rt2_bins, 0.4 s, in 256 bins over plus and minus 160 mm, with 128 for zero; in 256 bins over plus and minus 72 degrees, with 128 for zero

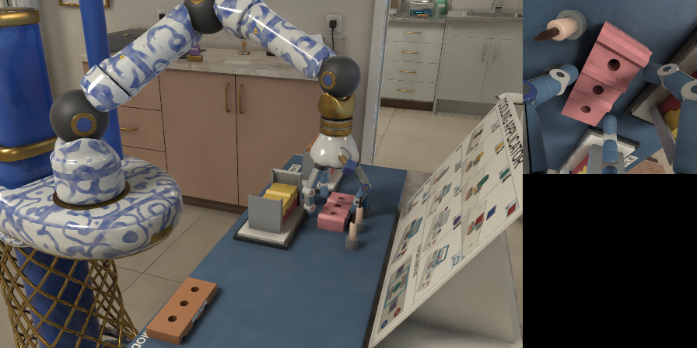R 523 222 37, 0 0 -100, -97 -25 0, 77, tips 0 -46 147, 41 24 147, -40 23 146. Base. Camera 895 -534 473, -53 74 -41, 81 58 0

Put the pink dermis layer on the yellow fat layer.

0 128 128 124 128 127 128 182 128 138 126 115 120 125 140 120 125 128 128 128
